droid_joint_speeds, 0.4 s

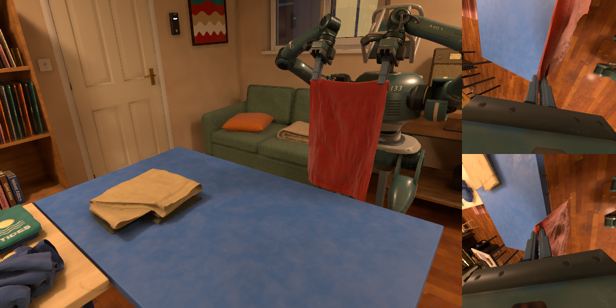R joints 132 37 -84 98 -77 102 -27, 440 -146 1145, 48 0 -88, -88 0 -48, 4. L joints 131 27 -82 94 102 -103 -21, 439 87 1143, 47 0 -88, -88 0 -47, 5. Torso joints 244. Base. Camera 1493 364 1311, -68 -63 -37, -66 75 -6

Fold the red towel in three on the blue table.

[0.00, -0.01, 0.00, 0.00, 0.00, 0.00, 0.01, 1.00, 0.00, 0.01, 0.00, 0.01, 0.00, 0.00, 0.00, 0.94, 0.000, -0.003, 0.009, 0.003]
